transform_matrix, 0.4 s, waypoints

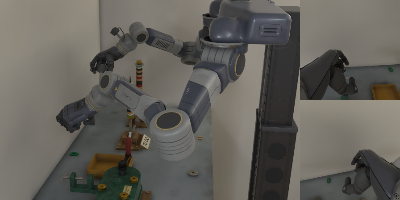R 548 -230 305, 25 43 -87, 86 -52 -1, 24, tips 16 20 107, 17 74 107, 7 44 74, -10 40 66, -21 39 59. L 523 153 253, 14 -48 -86, -96 -29 0, 24, tips 16 -19 106, 17 -74 108, 7 -43 74, -10 -40 66, -21 -39 59. Base. Camera 137 1318 782, 12 -93 -34, -99 -13 1
right matrix: 0.450 0.856 0.254 0.548 0.740 -0.517 0.431 -0.230 0.500 -0.006 -0.866 0.305; gripper: 0.024; thumb: 0.016 0.020 0.107; index: 0.017 0.074 0.107; middle: 0.007 0.044 0.074; ring: -0.010 0.040 0.066; little: -0.021 0.039 0.059
left matrix: 0.246 -0.958 0.145 0.523 -0.828 -0.285 -0.484 0.153 0.505 -0.001 -0.863 0.253; gripper: 0.024; thumb: 0.016 -0.019 0.106; index: 0.017 -0.074 0.108; middle: 0.007 -0.043 0.074; ring: -0.010 -0.040 0.066; little: -0.021 -0.039 0.059
base: 0.000 0.000 0.000

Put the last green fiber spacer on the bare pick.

right matrix: 0.718 0.559 0.415 0.588 0.482 -0.829 0.283 -0.167 0.503 -0.003 -0.864 0.183; middle: 0.007 0.043 0.073; little: -0.022 0.039 0.059
left matrix: 0.245 -0.959 0.145 0.523 -0.827 -0.285 -0.484 0.153 0.505 -0.001 -0.863 0.253; thumb: 0.017 -0.020 0.106; index: 0.017 -0.075 0.108; ring: -0.010 -0.041 0.065; little: -0.021 -0.039 0.060
